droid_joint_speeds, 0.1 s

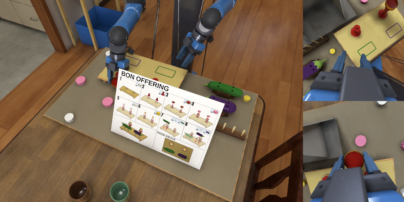R joints -16 2 100 -6 -82 16, 511 -116 848, 35 -1 -94, 0 -100 1, 59. L joints -4 -34 135 20 -79 -41, 309 128 904, 36 -35 -86, -70 -71 0, 46. Torso joints 726. Base. Camera 1035 346 1595, -53 -28 -80, -44 90 -3

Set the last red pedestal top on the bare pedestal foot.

[-0.62, -0.12, 0.29, -0.20, -0.25, 0.58, 0.47, 0.01, 0.00, 0.00, 0.00, 0.00, -0.01, 0.51, 0.000, 0.000, 0.000, 0.00]
